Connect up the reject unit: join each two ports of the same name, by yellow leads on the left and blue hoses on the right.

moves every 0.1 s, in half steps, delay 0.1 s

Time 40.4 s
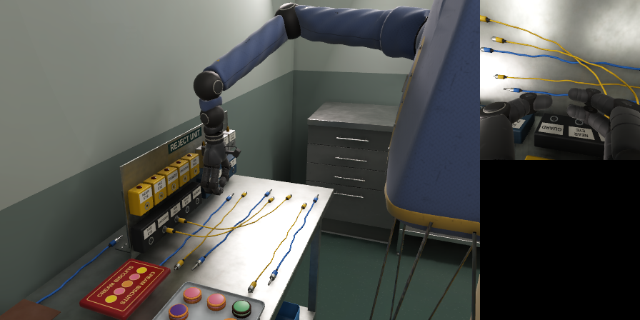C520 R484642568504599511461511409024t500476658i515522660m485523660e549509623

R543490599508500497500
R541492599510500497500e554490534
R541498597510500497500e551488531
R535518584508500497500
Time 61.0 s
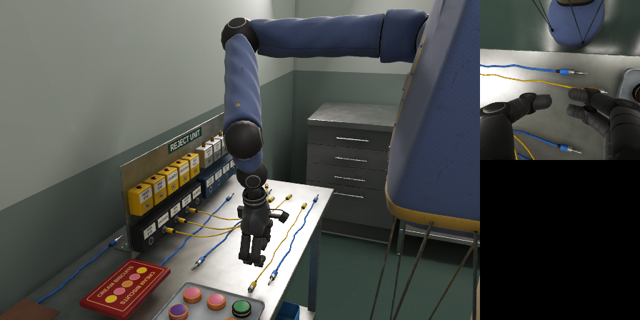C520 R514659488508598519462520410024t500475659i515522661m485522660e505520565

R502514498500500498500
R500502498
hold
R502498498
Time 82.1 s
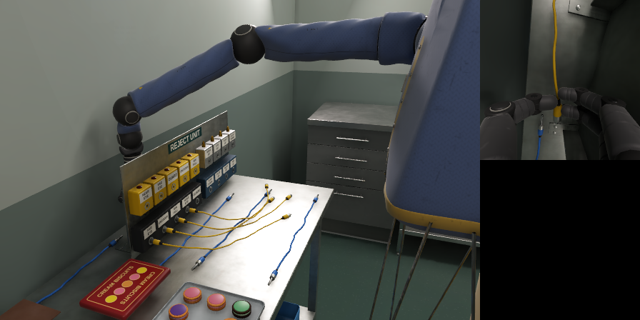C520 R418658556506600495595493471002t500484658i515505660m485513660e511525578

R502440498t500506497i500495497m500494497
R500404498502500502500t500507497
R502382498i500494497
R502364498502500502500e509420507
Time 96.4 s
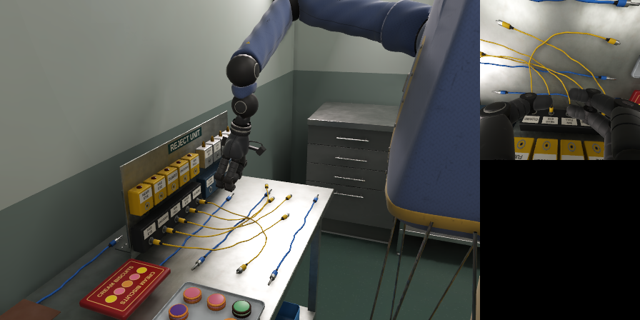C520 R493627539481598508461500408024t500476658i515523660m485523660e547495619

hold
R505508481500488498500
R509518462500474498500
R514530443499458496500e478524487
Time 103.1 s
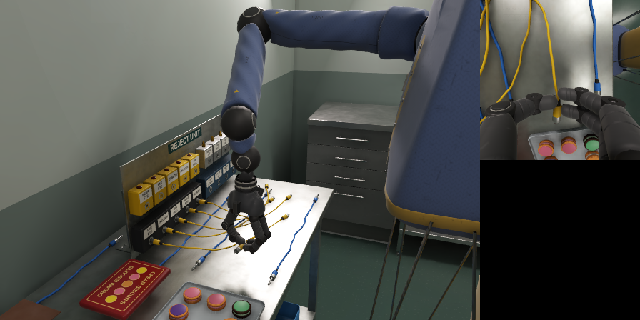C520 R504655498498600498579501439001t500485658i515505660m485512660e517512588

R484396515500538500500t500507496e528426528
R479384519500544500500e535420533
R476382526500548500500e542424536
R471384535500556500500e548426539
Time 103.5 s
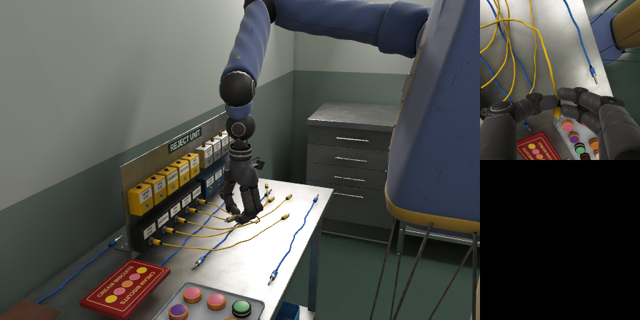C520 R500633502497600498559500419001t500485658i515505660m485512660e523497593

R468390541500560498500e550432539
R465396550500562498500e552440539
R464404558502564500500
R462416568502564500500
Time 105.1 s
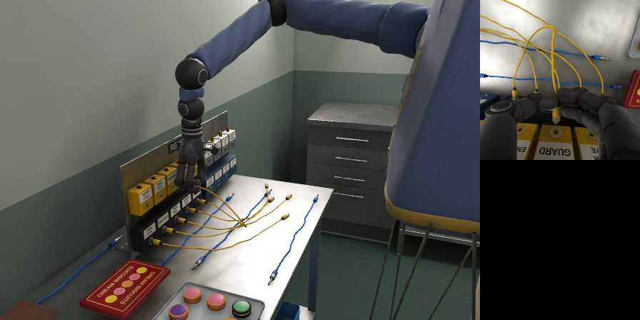C520 R464631539496600502463500407001t500485658i515505660m485512660e534498608

R488504502
R494500499
R498500498500500502500
hold
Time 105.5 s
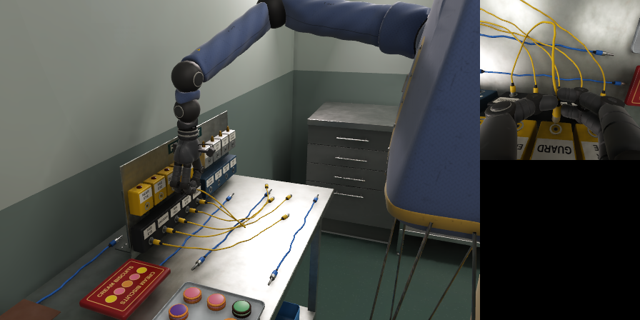C520 R461633540496600502463500407001t500485658i515505660m485512660e533499607

hold
hold
R494496499503498504500
R488498502503496508500
R486498504503496506500
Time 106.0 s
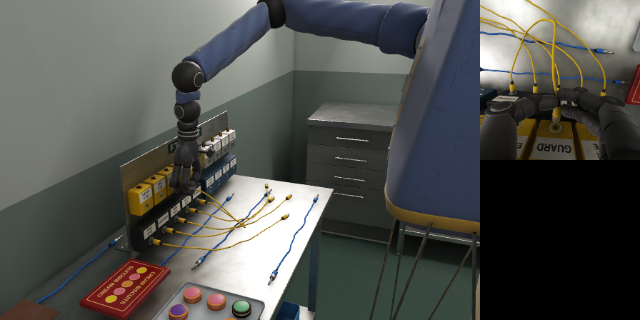C520 R460633541493600503464500407001t500485658i515505660m485512660e533499607

R486498504
R484496504
R486496504
R484496504
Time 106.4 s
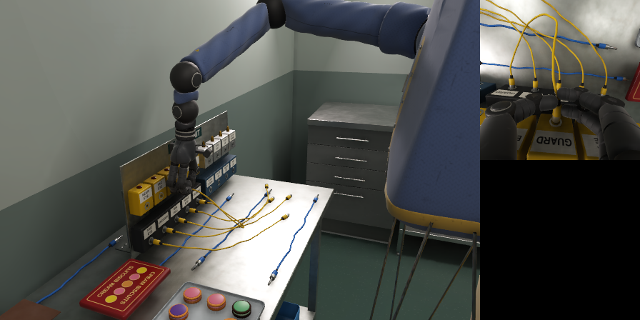C520 R457633542492600503465500406001t500485658i515504660m485512660e533499606

R482498505
R486498504
R490496501t500507497m500493497e497496496
R496498499
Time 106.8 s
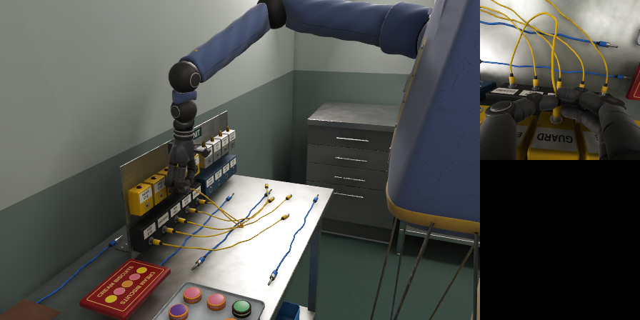C520 R456633542492600503465500406001t500485658i515504659m485512660e533500606

R503498495
R505498495
hold
hold
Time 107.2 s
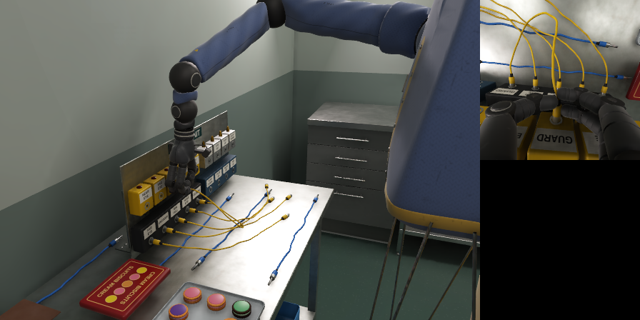C520 R456633542492600503465500406000t500485658i515504659m485512660e533499606

hold
Rt500503498i500501499m500498498
Rt500495500i500512500m500506499
R503494495t500489502i500518501m500512500
R507476495t500489502i500517500m500512500
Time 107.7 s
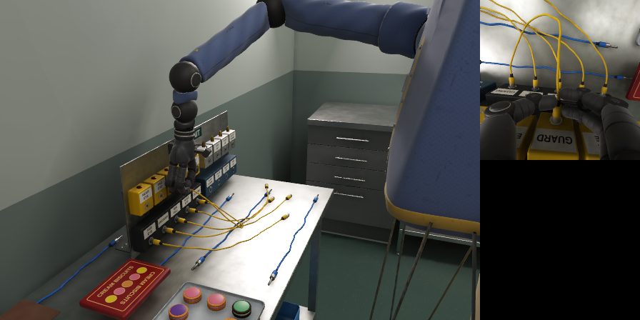C520 R456633542492600503465500406008t500483658i515511659m485515659e533499606

R517458491t500493500
R540448482t500498499i500504500m500503500
R563450474500504498500e523472517
R584462481500514498500e530476524
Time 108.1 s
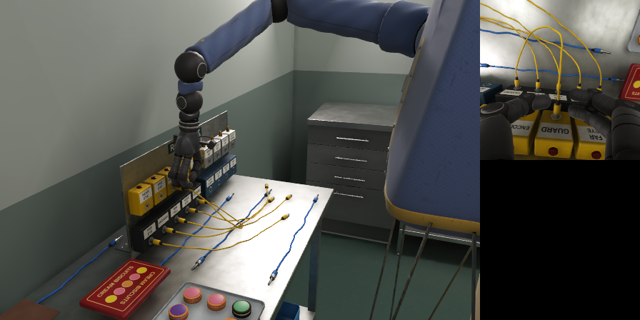C520 R462625540492600503465500406028t500474659i515524660m485524660e536495608

R598476495499528496500e540490537
R606498517497546496500e550510549
R604514533497558496500e555524555
R605522541499562496500e557528554
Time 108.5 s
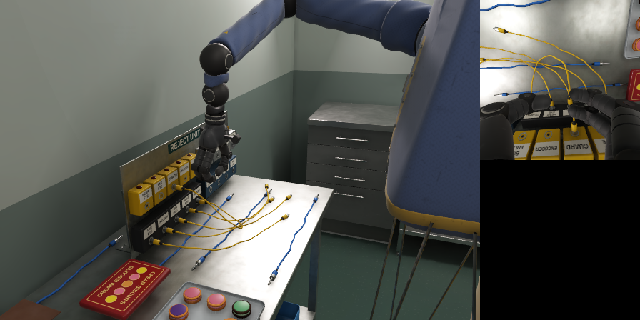C520 R483621541493600504442500418028t500474659i515524660m485524660e544491616

R605526543499566496500e563528555
R603530539500566498500
R599538538500566498500
R592550537498566498500
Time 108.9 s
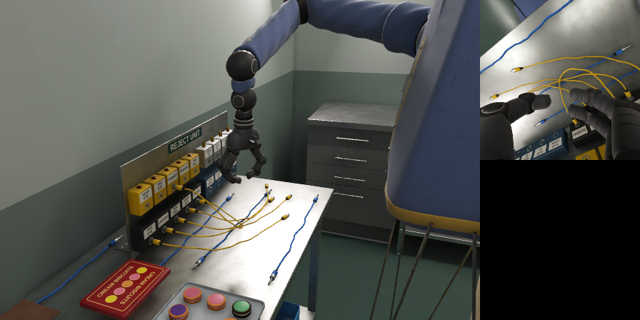C520 R506628551497600505411499455028t500474659i515524660m485524660e557497627

R588562535498566498500e563552545
R586568534498566498500
R579572531498564498500
R571580528498564498500
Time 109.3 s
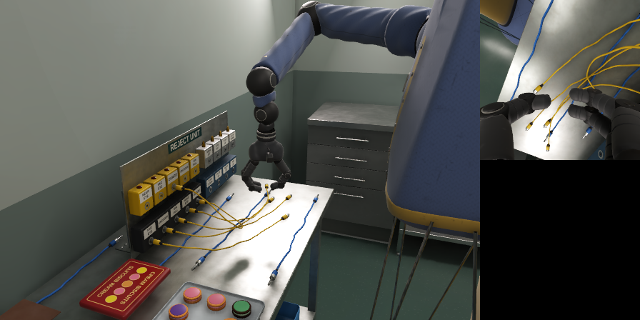C520 R524642559500600504400500503028t500474659i515524660m485524660e571508637

R556580522500560500500e546562525
R534570513500550500500e531550516
R514552502500536500500e516538510
R506532497500520500500e511528506
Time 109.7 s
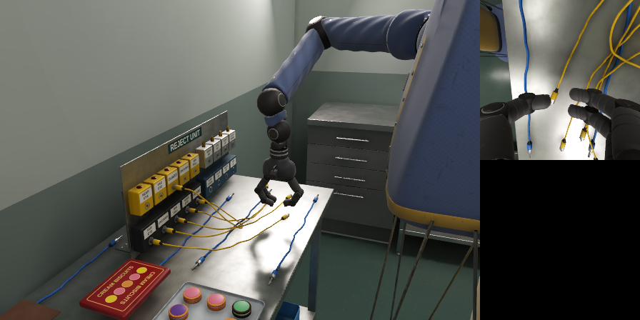C520 R534659563502600502409501542028t500474659i515524660m485524660e580521642

R502514498500510502500e511514504
R502502498
hold
R500496498500500500500
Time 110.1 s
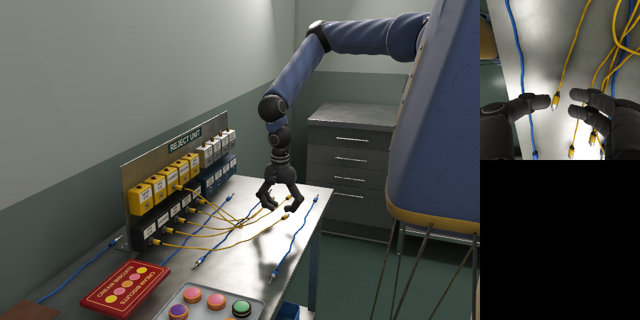C520 R535662563501600502413500549028t500474659i515524660m485524660e581525642

hold
R502500498500498500500
R507516495500492500500e517528508
R512532496500488500500e523550507
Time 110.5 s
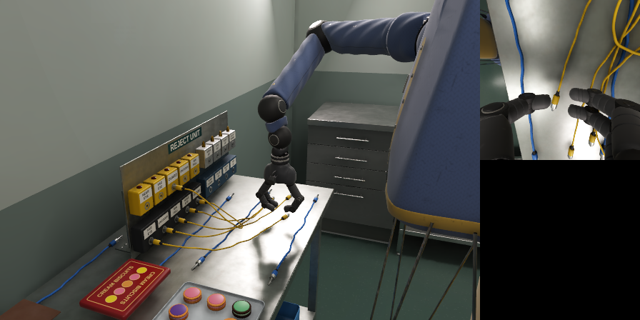C520 R535663563501600502412500548028t500474659i515524660m485524660e581525642

R512538496500490500500e519550503
R508536497500492500500
R504530497
R502524498
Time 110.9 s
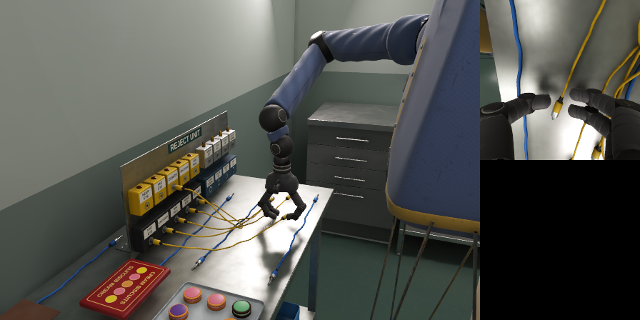C520 R536671563502600502409501541028t500474659i515524660m485524660e583534643

R501512496
hold
Ri500501501
hold
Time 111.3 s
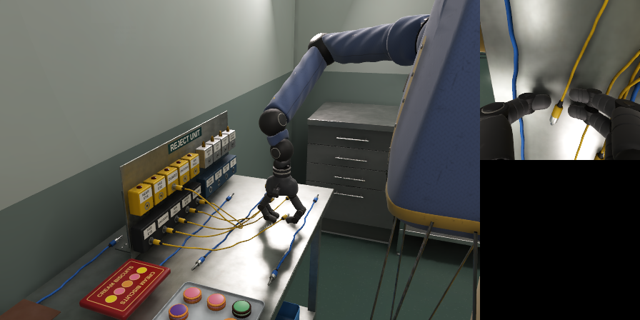C520 R536673563501600502409500542027t500474658i515524659m485524660e583536643

Rt500506500i500497501m500496500
Rt500505500i500496501
Rt500504500m500496500
Rt500503500i500496501m500496500
Ri500496501m500496501
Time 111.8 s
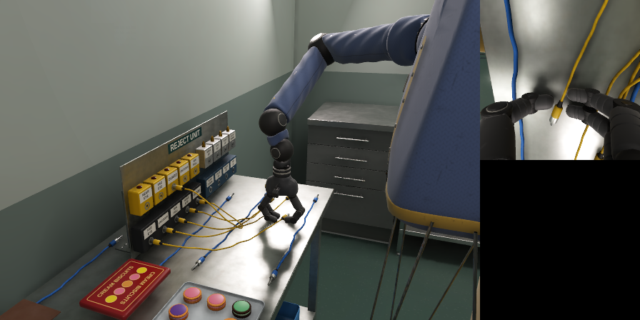C520 R536673563501600502409500542019t500479658i515520659m485521659e583536643

Rt500503501i500496501m500496501
Rt500503500i500496501m500496500
Rt500503500i500496501m500495500
Rt500503500i500496501m500495500
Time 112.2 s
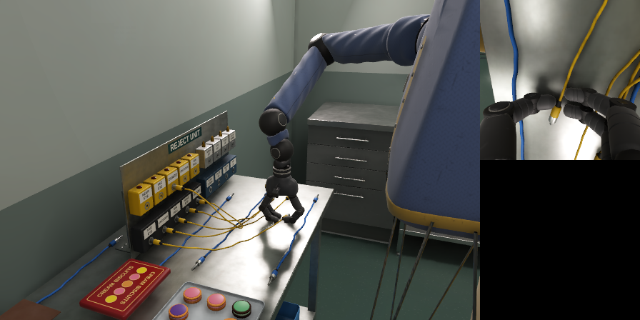C520 R536673563501600502409500541011t500482658i515516659m485516660e583536643

Rt500503501i500496501m500495501
Rt500499500i500496501m500500501
Ri500496501m500501500
Ri500495500
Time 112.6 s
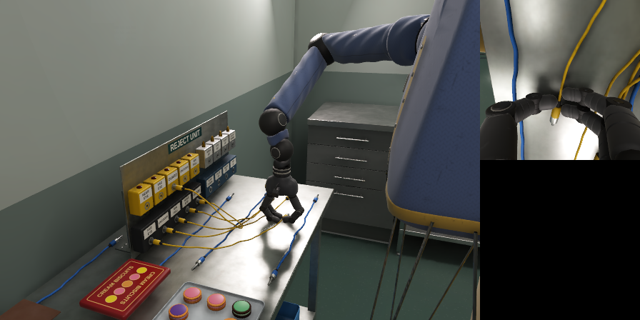C520 R536673563501600502409500542005t500484659i515512660m485512660e583536643

Ri500495500
hold
Ri500496500
Ri500496500
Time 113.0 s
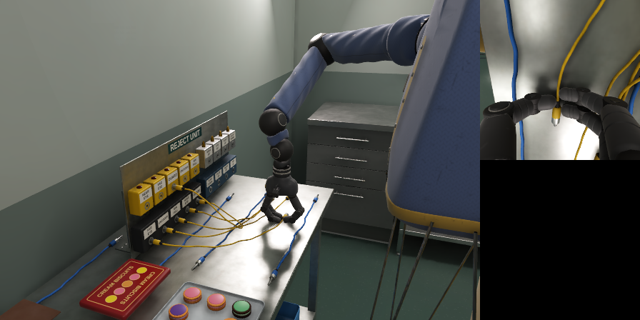C520 R536673563501600502409500542005t500483658i515507659m485513660e583536643

Rt500502500i500501500m500499500
Rt500504499i500499500m500498499
Rt500505498i500498499m500496499
R502498500t500505498
